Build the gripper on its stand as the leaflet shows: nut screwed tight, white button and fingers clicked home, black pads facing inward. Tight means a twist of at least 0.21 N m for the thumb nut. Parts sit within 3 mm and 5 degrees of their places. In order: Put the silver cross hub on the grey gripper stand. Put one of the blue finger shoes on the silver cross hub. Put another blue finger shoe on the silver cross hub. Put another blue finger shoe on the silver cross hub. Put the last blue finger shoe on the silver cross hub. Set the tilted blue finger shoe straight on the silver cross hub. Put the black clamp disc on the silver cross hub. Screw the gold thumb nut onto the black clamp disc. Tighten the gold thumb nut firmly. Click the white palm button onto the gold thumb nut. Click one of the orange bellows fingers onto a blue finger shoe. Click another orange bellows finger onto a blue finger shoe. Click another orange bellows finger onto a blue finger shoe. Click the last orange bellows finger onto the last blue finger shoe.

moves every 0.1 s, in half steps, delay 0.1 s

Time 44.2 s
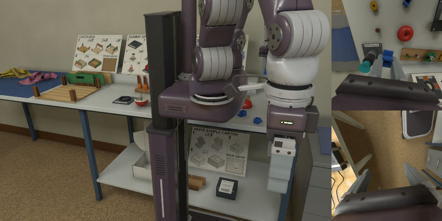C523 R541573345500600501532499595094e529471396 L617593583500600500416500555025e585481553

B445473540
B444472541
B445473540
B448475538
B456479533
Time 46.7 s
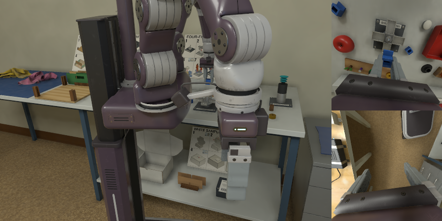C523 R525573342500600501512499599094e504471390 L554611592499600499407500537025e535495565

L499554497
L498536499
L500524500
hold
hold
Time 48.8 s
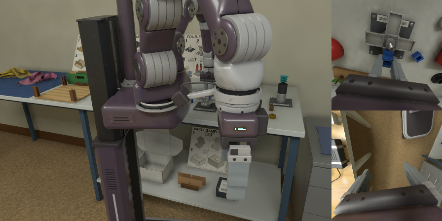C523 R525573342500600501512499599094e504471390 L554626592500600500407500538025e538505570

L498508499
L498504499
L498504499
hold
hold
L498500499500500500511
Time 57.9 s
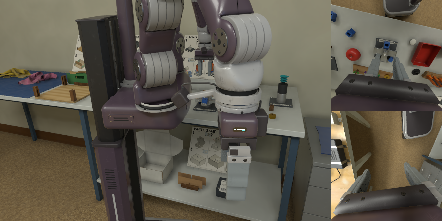C523 R524573342500600501512499599094e504471390 L545590571500600500407500537036e521474542

hold
hold
hold
L506496508500508500500
L522486529500524500500
L538476549500542500500
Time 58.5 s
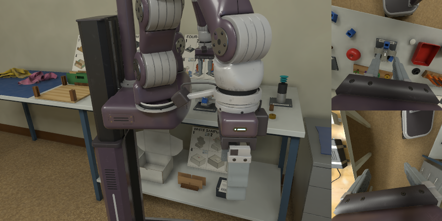C523 R524573342500600501512499599094e504471390 L547589574500600500410500545036e522475543

L542474552500544500500
L526484534500530500500
L510494514
L499498502
hold
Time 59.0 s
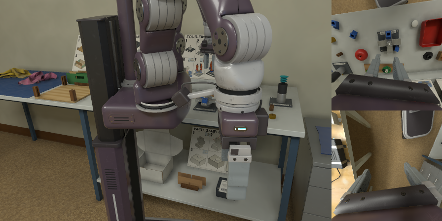C523 R525573342500600501512499599094e504471390 L553585581500600500423500563036e524476546

hold
L512512489500504500500
L529528476500508500504
L551548456500514500500
L567564440500518500504
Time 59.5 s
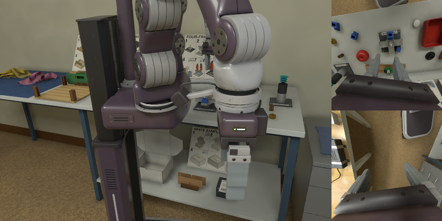C523 R524573342500600501512499599094e504471390 L559591576500600500426500568040e530478546

L575574433500522500500
L578576431501522498504
L578576431499522497500
L578576431499522497503
L573576434499520497500
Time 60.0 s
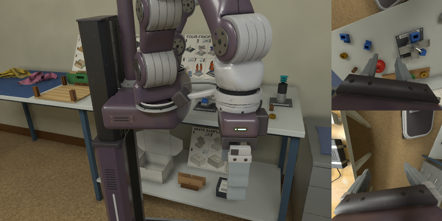C523 R525573342500600501512499599094e504471390 L577609560498600500440499580052e551493543

L567572440499518497500
L546554456499514497500
L525534477
L509516492499502496500
L503506499
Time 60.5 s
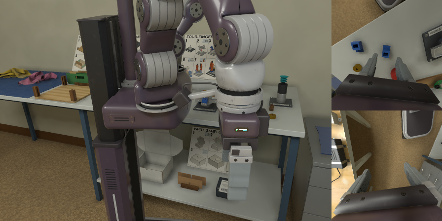C523 R525573342500600501512499599094e504471390 L590624548499600500449499586051e561504538

hold
L500500500
hold
hold
hold
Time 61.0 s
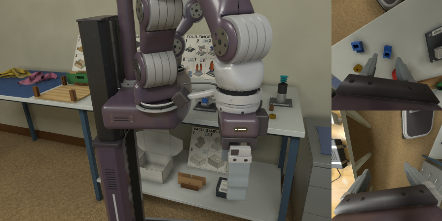C523 R525573342500600501512499599094e504471390 L590624548500600500449500586051e562505538

hold
L497498501
hold
L497498501
hold
L497498501
hold
L497508501500500500494
L499524504
L499542504500498500497
L499558504500496500500
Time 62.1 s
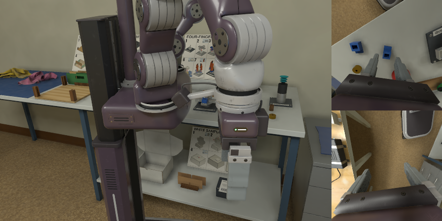C523 R525573342500600501512499599094e504471390 L590629549500600500449500586042e563509539

L499552502
L497534501
L497516501
hold
L498500499
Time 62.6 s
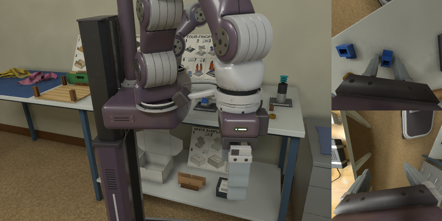C523 R525573342500600501512499599094e504471390 L590638549500600500448499585042e566516541

L498498499498500499460
L498498499498500499460
L497498501500500500470
hold
hold
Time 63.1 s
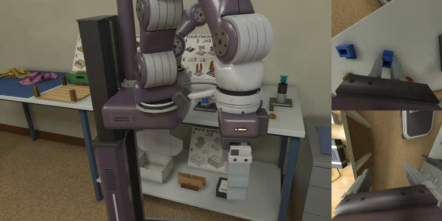C523 R525573342500600501512499599094e504471390 L590638549500600500448500585025e566516541

hold
L499490502
L497478503500502500500
L482460517500516500500
L461448533500532500500
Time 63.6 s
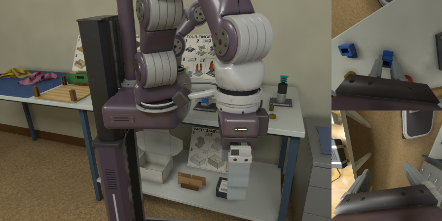C523 R525573342500600501512499599094e504471390 L588632551500600500455500589025e564512541

L437448557500552500500
L418456576500568500500
L408462585499576502500
L409468583501578503500
L420480574501568503500
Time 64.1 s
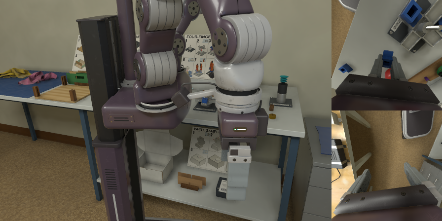C523 R525573342500600501512499599094e504471390 L569622569501600499510501599025e549500554

L433494560501556503500
L458506537501536503500
L480512514502516501500
L494510504
hold
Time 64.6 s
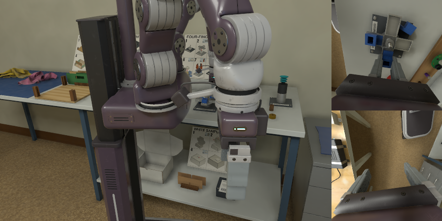C523 R525573342500600501512499599094e504471390 L560623578500600500537500593025e543501561

hold
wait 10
L501500498
L501502498
L501504498
L499506497
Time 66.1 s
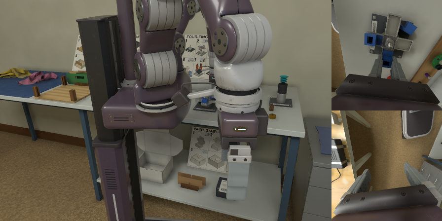C523 R525573342500600501512499599094e504471390 L560624578500600500537500593025e543501561

L499508497500502500500
L498510499
L500510500
L500510500
L498508499
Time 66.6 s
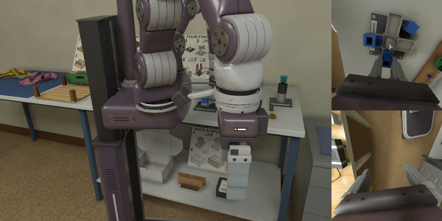C523 R525573342500600501512499599094e504471390 L560626577500600500538500592025e544504562

L498506499
L498504499
hold
hold
L498502499500500500511
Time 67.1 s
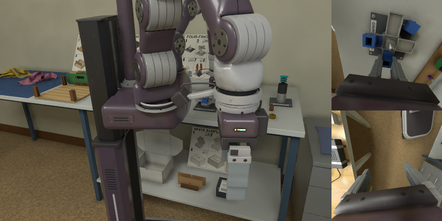C523 R524573342500600501512499599094e504471390 L560627577500600500538500592025e545504562

L498496499
L501480498500498500500
L507464492500494500500
L525456470500480500500
L544460445498464499505
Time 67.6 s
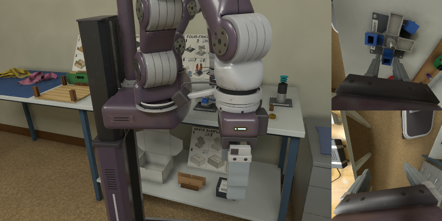C523 R525573342500600501512499599094e504471390 L561622576500600500534500594036e544499558

L564480422498450499500
L576498407498440499504
L583508399500436500500
L581508398498436499503
L580508400499436497500
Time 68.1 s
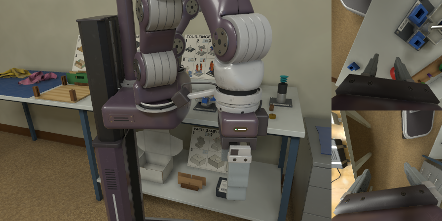C523 R525573342500600501512499599094e504471390 L580620553499600501485499599048e556499540

L580510400499436497503
L577512403497438497500
L569514414497444497500
L550516439499460497500
L526514467498478499500
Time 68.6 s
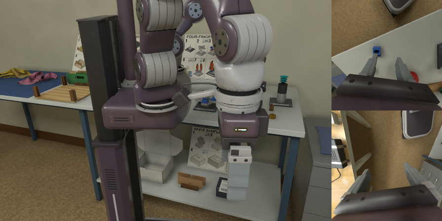C523 R525573341500600501512499599094e504471390 L599623529499600501436499577051e566506524

L511508487496490499500
L504504495
hold
hold
hold
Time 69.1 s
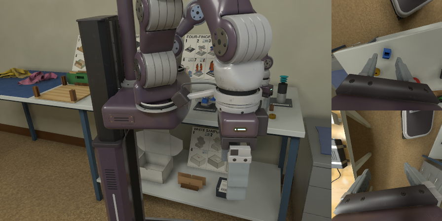C523 R525573342500600501512499599094e504471390 L602625525500600500431500572051e567507523

L499516502501500498494
L499534502501498498491
L501550503
L501556503
L499542502
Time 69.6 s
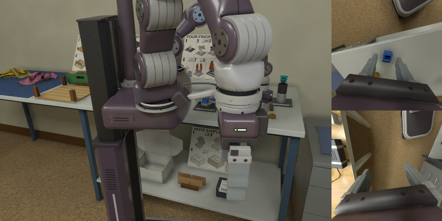C523 R525573342500600501512499599094e504471390 L602635526500600500430500572051e571515523

L497522501
L497508501
hold
hold
L499498502500500500460
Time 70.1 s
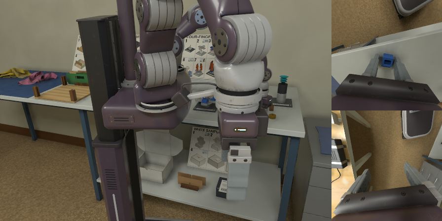C523 R525573342500600501512499599094e504471390 L602638526500600500430500572042e571518524

L499498502500500500460
L497498501500500500490
L497500501500500500490
L497500501500500500490
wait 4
L497490501
L497478503500502500500
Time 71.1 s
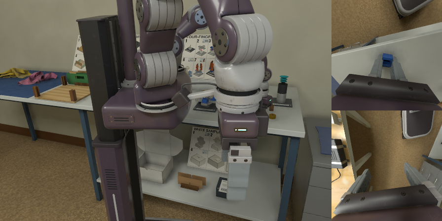C523 R525573342500600501512499599094e504471390 L602637526500600500430500571025e571518524

L485460514500508500500
L467448529500516500500
L444446553500528500500
L426452570499538502500
L414458579499542502500
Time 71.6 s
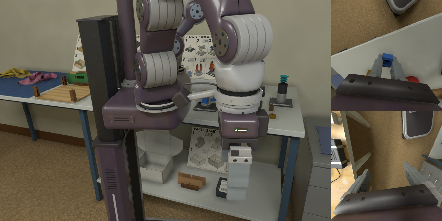C523 R525573341500600501512499599094e504471390 L591625536501600499445501584025e563505531

L413458583501544503500
L413460583501544503500
L411460582501546503500
L409460581501546503500
L411460582501546503500
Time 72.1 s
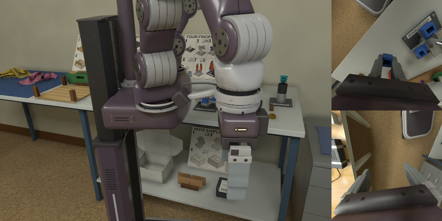C523 R525573342500600501512499599094e504471390 L569615557501600499484501599025e547493545

L411462582502546501500
L411466582504544501500
L409478581503544503500
L412498580501544503500
L429528567501538503500
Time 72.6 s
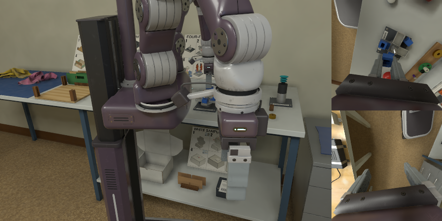C523 R524573342500600501512499599094e504471390 L546609579501600499525501597025e529487557

L448552548503528503500
L470562528503516503500
L487556513502506501500
L497540503
L498524499
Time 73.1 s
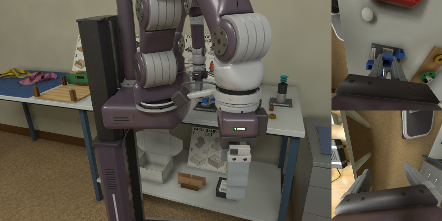C523 R525573342500600501512499599094e504471390 L539622586500600500537500593025e529498568

L498510499
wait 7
L500500500
hold
L501502503500502500500
L501506503
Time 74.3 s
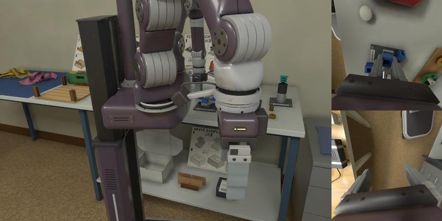C523 R524573342500600501512499599094e504471390 L539624586500600500537500593025e529500569

L501508503500502500500
L500510500
L500510500
L500510500
L498510499
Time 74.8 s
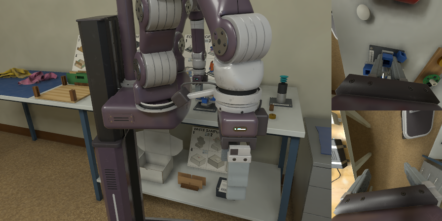C523 R525573342500600501512499599094e504471390 L539626586500600500539500592025e530502570

L498508499
L500498500
hold
hold
hold
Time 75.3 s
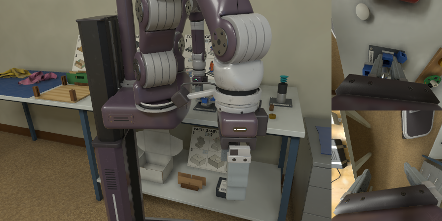C523 R525573342500600501512499599094e504471390 L539627586500600500539500592025e530503570

hold
hold
L498500499500500500511
hold
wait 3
L500488500
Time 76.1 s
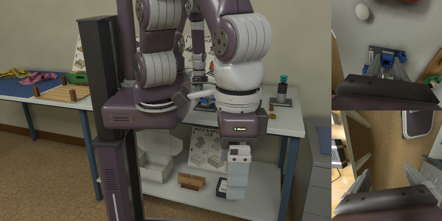C523 R525573342500600501512499599094e504471390 L539627586500600500539500592036e530503570

L500472500
L497456508497504495500
L496448518494510487505
L495462532487516477500
L495486547482522466504
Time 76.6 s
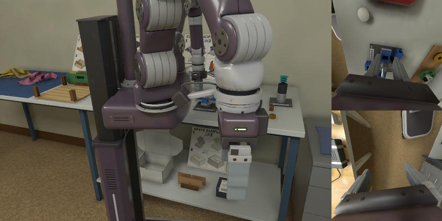C523 R525573342500600501512499599094e504471390 L539617590509599495544501590041e523496569

L495504553479526461500
L495510553477528461500
L494510542480522470500
L495510526489512482500
L497508509494506492500
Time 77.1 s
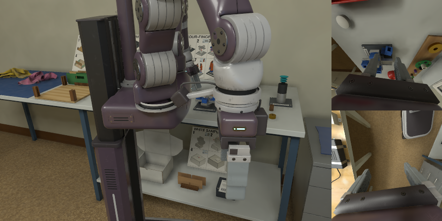C523 R524573342500600501512499599094e504471390 L538619601533590474562500579045e512509580

L500502500499502497500
hold
hold
L498500499
hold
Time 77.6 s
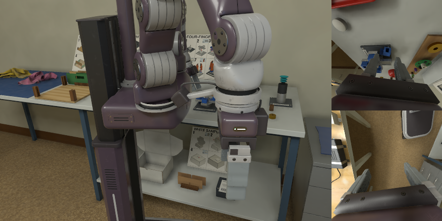C523 R524573342500600501512499599094e504471390 L538620602534590473562500578045e511510581

hold
hold
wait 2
L503508499
L505520497500500500493
L508532494
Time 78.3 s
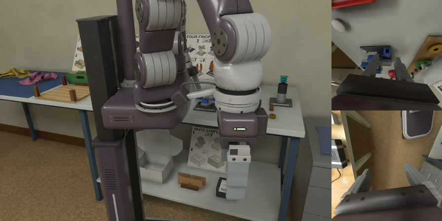C523 R524573342500600501512499599094e504471390 L539623601534590473562500578038e512511582

L511542491500500500494
L511540491
L511534491
L509528492
L507524492
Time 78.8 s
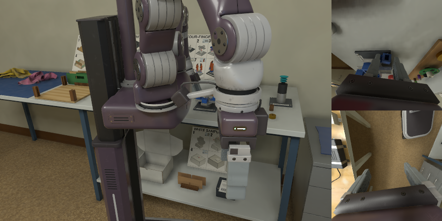C523 R524573342500600501512499599094e504471390 L541632599534590472562500578037e514519584

L506516494
L504510495
L501504498
L500502500
L500500500
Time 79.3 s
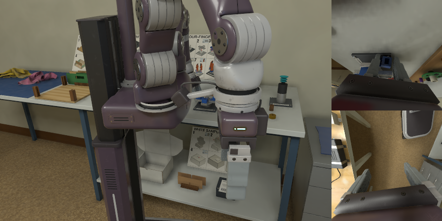C523 R524573342500600501512499599094e504471390 L542635599534590473562500578037e515521584

L500498500500500500463
hold
hold
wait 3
L499492502
L499484504
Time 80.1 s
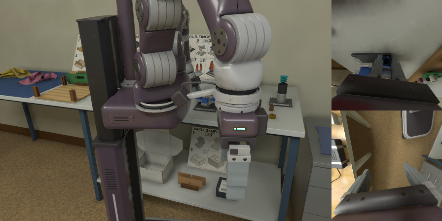C523 R524573342500600501512499599094e504471390 L542635599534590473562500578025e515521584

L500468506
L500452506502500501500
L501440503506502506500
L503434497510504514500
L503438491517508525500
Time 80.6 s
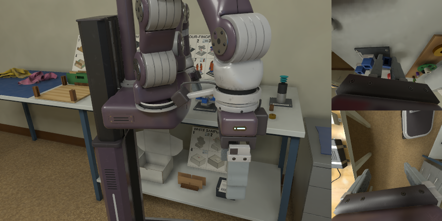C523 R524573342500600501512499599094e504471390 L542624600531592476563499578025e516509579

L504444487525512532500
L508448482529514533500
L517452476528520530500
L537464458522536522500
L558478439515552513500
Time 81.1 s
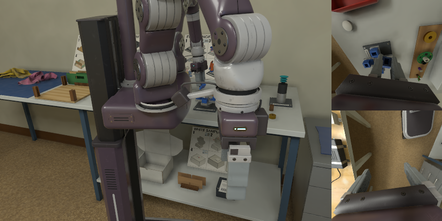C523 R525573342500600501512499599094e504471390 L545610595504600496573499568025e527493564

L574490426506562506500
L577496422504564501500
L567500432511558504500
L557500443521548505500
L543498460532534505500
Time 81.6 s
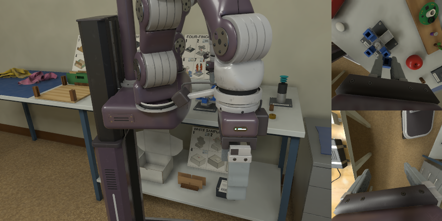C523 R525573342500600501512499599094e504471390 L564608576497599510598501518025e539490548

L535498472540524505500
L530496479544520502500
L531494483546518501500
L531494483547518499500
L534494482545518498500
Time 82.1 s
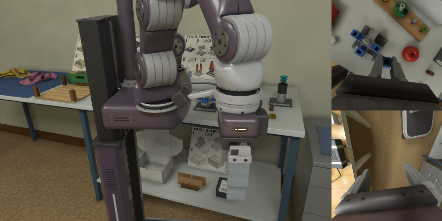C523 R525573342500600501512499599094e504471390 L572608570499589545600501500025e539498530

L534498482544518496500
L530508480542518495500
L522528484534514494500e530554468
Re499500502 L516548491522510497500e539560479
L508562496511506499500e545558492
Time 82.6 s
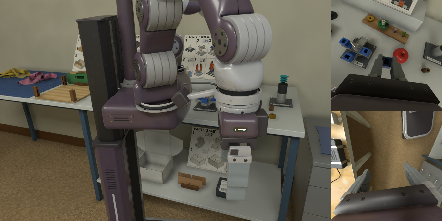C523 R524573341500600501512499599094e504471390 L580611565511567573599500486025e545512520

L500568500503502499500
L495570503
L495566503
L496550501
L496534501
